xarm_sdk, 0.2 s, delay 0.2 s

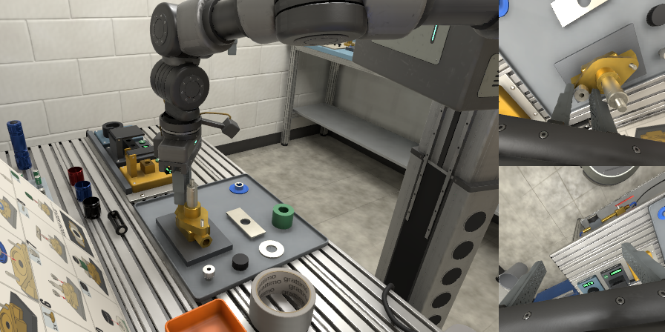R 412 -331 1129, 0 0 -100, 0 100 0, 110. L 583 58 939, 0 0 -100, 39 92 0, 24. Base. Camera 656 652 1325, -28 -83 -48, -96 29 6
right.set_servo_cartesian([412.2, -330.6, 1128.7, 180.0, 0.0, 179.9])
right.set_gripper_position(850)
left.set_servo_cartesian([582.9, 58.3, 939.3, 180.0, 0.1, 156.9])
left.set_gripper_position(186)
base.move(0.0, 0.0, 0.0)

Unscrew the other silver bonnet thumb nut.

right.set_servo_cartesian([412.1, -330.2, 1129.1, 180.0, 0.0, 180.0])
left.set_servo_cartesian([582.0, 58.0, 945.1, 180.0, 0.1, 144.8])
left.set_gripper_position(259)
base.move(0.1, 0.0, 0.0)
